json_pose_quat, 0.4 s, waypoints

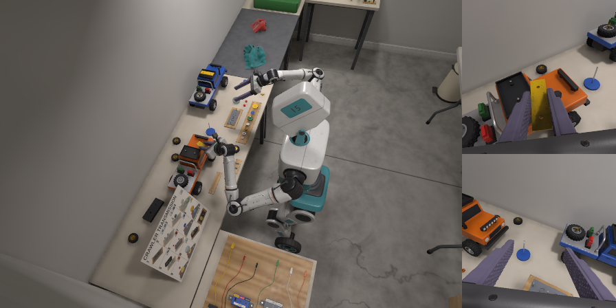R 518 -325 1123, 81 26 -53, 31 -95 0, 90. L 598 68 1059, 75 -31 -58, -38 -93 0, 29. Base. Camera 45 903 2441, 23 -50 -84, -95 -32 -7
{"right": {"position": [0.518, -0.325, 1.123], "rotation": [0.074, -0.863, -0.136, -0.480], "gripper": 0.090}, "left": {"position": [0.598, 0.068, 1.059], "rotation": [0.090, 0.872, -0.171, 0.449], "gripper": 0.029}, "base": [0.000, 0.000, 0.000]}

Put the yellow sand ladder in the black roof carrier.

{"right": {"rotation": [0.075, -0.863, -0.137, -0.481]}, "left": {"position": [0.674, 0.098, 1.044], "rotation": [0.010, 0.887, -0.015, 0.462], "gripper": 0.019}}
